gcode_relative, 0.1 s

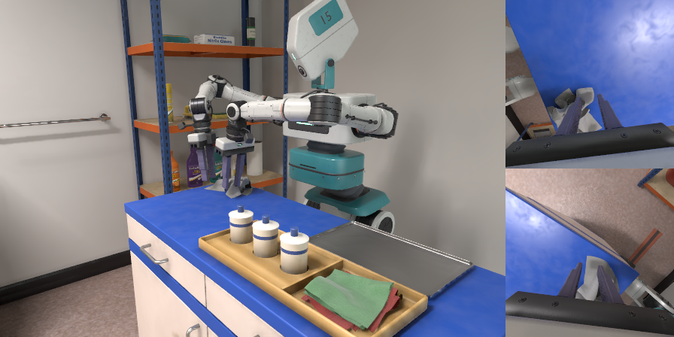R 436 -220 50, -5 9 -99, -91 -41 0, 37. L 428 -83 50, 0 -20 -98, 100 1 0, 39. Base. Camera 1114 934 404, -59 -77 -24, -79 61 -1

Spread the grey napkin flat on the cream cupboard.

T1 G91 G1 X0.2 Y-0.4 Z-9.1
T2 G91 G1 X0.7 Y-0.2 Z-8.5 A0.1 B-0.1 C0.6 S38.9
